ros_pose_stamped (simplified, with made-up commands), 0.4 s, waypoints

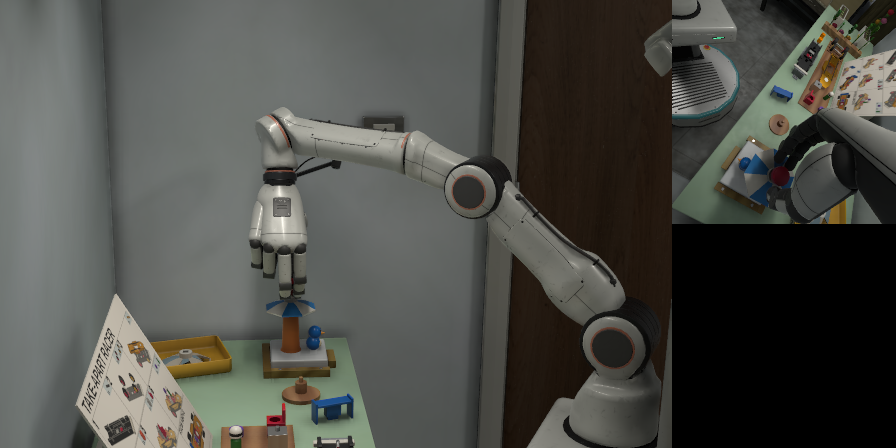R 699 1 935, 16 -28 -95, -45 83 -33, 36, tips 21 38 177, 33 95 178, 8 96 178, -14 57 93, -31 56 85. Camera -198 1708 1581, 41 -87 -26, -90 -43 1
pose: {position: {x: 0.6994, y: 0.0009, z: 0.9354}, orientation: {x: -0.245, y: 0.955, z: -0.160, w: 0.043}}
gripper: {position: 0.0364}
thumb: {thumb_x: 0.0210, thumb_y: 0.0377, thumb_z: 0.1765}
index: {index_x: 0.0334, index_y: 0.0954, index_z: 0.1778}
middle: {middle_x: 0.0084, middle_y: 0.0955, middle_z: 0.1779}
ring: {ring_x: -0.0141, ring_y: 0.0571, ring_z: 0.0933}
little: {little_x: -0.0306, little_y: 0.0557, little_z: 0.0847}

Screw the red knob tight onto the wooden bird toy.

pose: {position: {x: 0.6995, y: 0.0006, z: 0.9351}, orientation: {x: -0.235, y: 0.957, z: -0.165, w: 0.039}}
gripper: {position: 0.0279}
thumb: {thumb_x: 0.0210, thumb_y: 0.0427, thumb_z: 0.1765}
index: {index_x: 0.0334, index_y: 0.0914, index_z: 0.1778}
middle: {middle_x: 0.0094, middle_y: 0.0905, middle_z: 0.1779}
ring: {ring_x: -0.0142, ring_y: 0.0572, ring_z: 0.0928}
little: {little_x: -0.0299, little_y: 0.0557, little_z: 0.0840}
